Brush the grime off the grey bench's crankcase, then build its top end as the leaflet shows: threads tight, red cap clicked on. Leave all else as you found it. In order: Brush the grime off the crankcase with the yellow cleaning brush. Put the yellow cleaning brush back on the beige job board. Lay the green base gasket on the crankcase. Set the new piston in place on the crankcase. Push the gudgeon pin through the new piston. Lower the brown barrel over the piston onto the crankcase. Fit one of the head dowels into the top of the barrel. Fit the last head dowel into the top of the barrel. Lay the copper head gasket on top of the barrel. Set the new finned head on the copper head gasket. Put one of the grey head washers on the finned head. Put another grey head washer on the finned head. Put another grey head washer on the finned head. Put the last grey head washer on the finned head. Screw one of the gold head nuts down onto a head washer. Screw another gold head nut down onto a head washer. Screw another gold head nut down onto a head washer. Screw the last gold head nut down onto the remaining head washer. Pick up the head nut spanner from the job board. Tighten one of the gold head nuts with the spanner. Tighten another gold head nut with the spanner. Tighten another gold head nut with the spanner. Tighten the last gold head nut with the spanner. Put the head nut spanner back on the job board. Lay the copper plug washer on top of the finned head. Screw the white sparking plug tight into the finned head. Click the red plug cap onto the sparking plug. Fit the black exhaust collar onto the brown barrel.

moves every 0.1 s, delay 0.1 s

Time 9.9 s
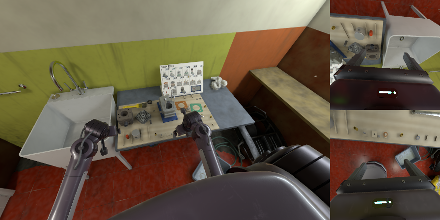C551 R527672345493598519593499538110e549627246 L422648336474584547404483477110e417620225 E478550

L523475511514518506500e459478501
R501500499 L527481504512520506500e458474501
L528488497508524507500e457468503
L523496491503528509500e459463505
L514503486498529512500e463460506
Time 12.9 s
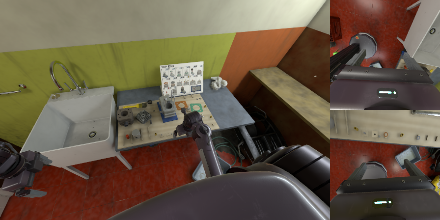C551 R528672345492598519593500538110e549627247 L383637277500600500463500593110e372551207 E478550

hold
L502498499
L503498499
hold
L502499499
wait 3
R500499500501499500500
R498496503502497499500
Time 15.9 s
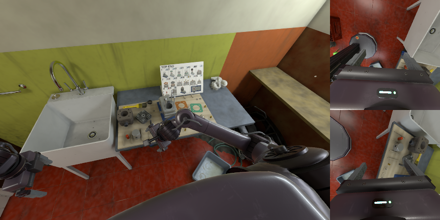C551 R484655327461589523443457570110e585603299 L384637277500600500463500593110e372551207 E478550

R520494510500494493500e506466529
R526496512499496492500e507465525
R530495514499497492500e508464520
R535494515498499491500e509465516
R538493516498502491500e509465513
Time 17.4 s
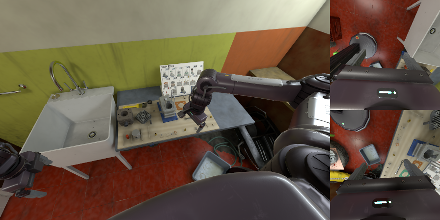C551 R538642345498600508446492584110e604555308 L383637277500600500463500593110e371551207 E478550

R521492498497508499500e507491494
R518493497497507499500e506493495
R515494497497506499500e504495496
R512495497497505500500e503496496
R509496497498505500500e503496497
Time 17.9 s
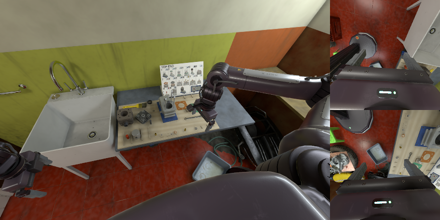C551 R548638344500600502459498591110e608552304 L383637277500600500463500593110e371551207 E478550

R507497497499504500500
R504498497
R502498498
R501499499
hold
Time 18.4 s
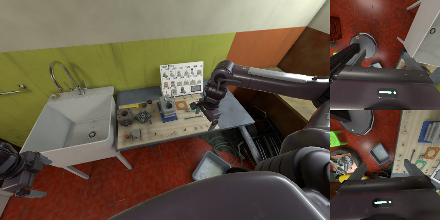C551 R550637344500600500463500593110e609551303 L383637277500600500463500593110e371551207 E478550

hold
R500502501 L500499501501504500460
R499504503 L500500504501509499460
R497508507499500500500 L499501507502516497460
R496511509 L498502511503523497500
R496509508 L497502514504527497460
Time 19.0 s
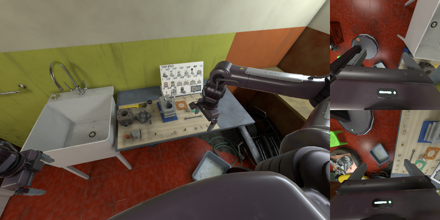C551 R549640347500600499463501593110e606552306 L383637280503600502481499598092e371551208 E478550

R498505505 L497502515505530496460
R500502501 L498502515506531496472
L498501514507530497500
L498501514508530498500e501497509
L498502514508531498500
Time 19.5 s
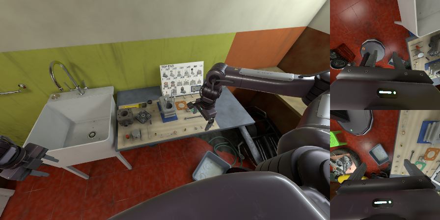C551 R548642348500600499463501593110e605552307 L381639288512599508537488592043e371551211 E478550

L497502515508531498500
L497502515509530499500
L497502516510530499500
L498502515510530500500
L498501514510529500500
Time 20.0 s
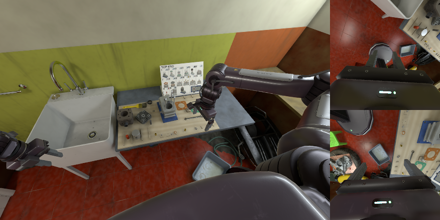C551 R548643348500600499463501593110e605552307 L380641298522596515581474553043e371552217 E478550

L498501514511529500500
L497502515512529501500e501497514
L497502515512529501500
L497500515513529502500
L498501515513529502500
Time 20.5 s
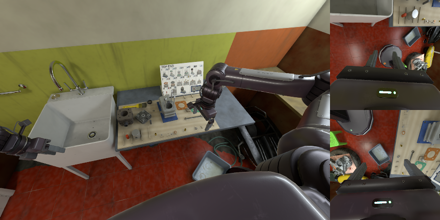C551 R548642348500600499463501593110e605552307 L378641307531593520595470496043e372550223 E478550

L498502514514528502500
L498502515514527502500
L497501515515527503500
L497501515515527503500
L498501513515525503500
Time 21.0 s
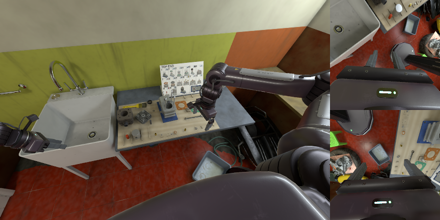C551 R548642348500600499463501593110e605552307 L376643314538589526582481446043e373551229 E478550

L498501512514522504500
L498500508510516503500
L500500504506510502500
L500500501503505501500
hold
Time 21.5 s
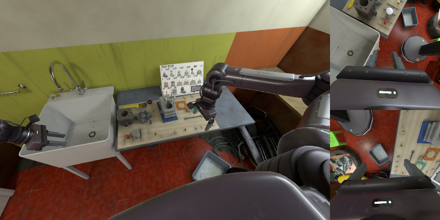C551 R549642348500600499463501593110e605552307 L375644321544585529556500417043e374551235 E478550

L501499499
hold
hold
B503500497
B509499493
B516497487
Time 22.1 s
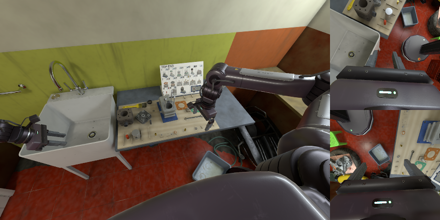C551 R548642348500600500463500593110e605552307 L375643321544585529556500417043e374551235 E478550

B522496482
B527496478
B532495474
B536494470
B540493467
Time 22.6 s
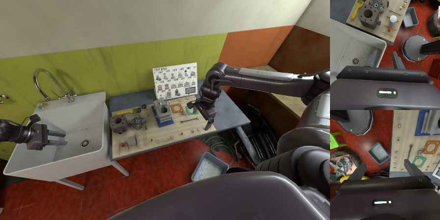C551 R548642349500600499463501593110e605552307 L375644321544585529556500417043e375551236 E478550

B543493465
B545492464
B545492463
B545492462
B545492462
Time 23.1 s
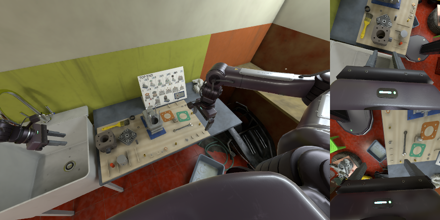C551 R549642348500600499463501593110e606552308 L375644321544585529556500417043e374551239 E478550

B544492464
B542493466
B538493469
B534494472
B529495476
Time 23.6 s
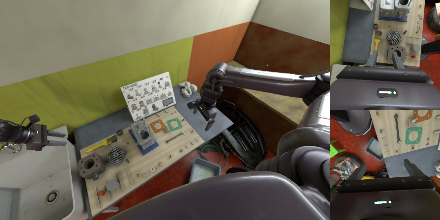C551 R549642348500600499463501593110e606552306 L375644320544585529556500417043e374551237 E478550

B524497480
B518497485
B512498490
B506499495
hold
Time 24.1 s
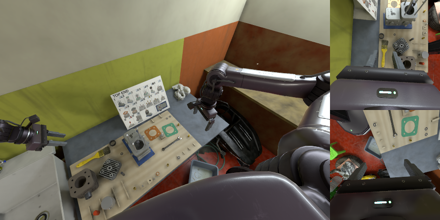C551 R549642347500600499463501593110e606552305 L375644320544585529556500417043e374551233 E478550

hold
hold
hold
hold
hold
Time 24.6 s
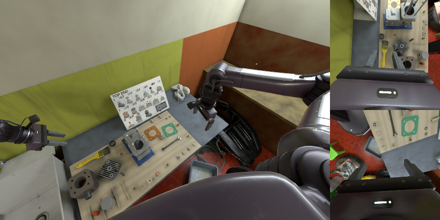C551 R549642348500600500463500593110e605552307 L375643321544585530556500417043e374551235 E478550

hold
hold
hold
hold
R500501499 L501501499
